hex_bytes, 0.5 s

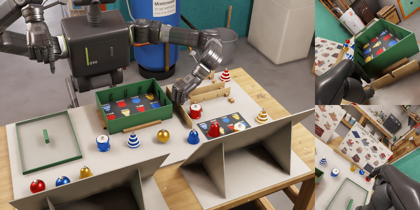R -363 648 1028, 0 100 0, 36 -1 -93, 50, tips 15 2 124, 16 90 125, 6 44 75, -10 40 66, -21 39 60. L 76 929 1161, -14 99 -8, 87 16 46, 4, tips 15 -33 125, 15 -61 126, 7 -43 74, -10 -40 66, -22 -39 59. Base. Camera 1852, -1 63 78, 100 1 0

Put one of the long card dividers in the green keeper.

A51D5D88478B7F1872CCF7FF8CD7FF8006EA80380080080080080080080080080080380E82E800800800FFF8027977F48168617F7800800800800800800800800800800800800
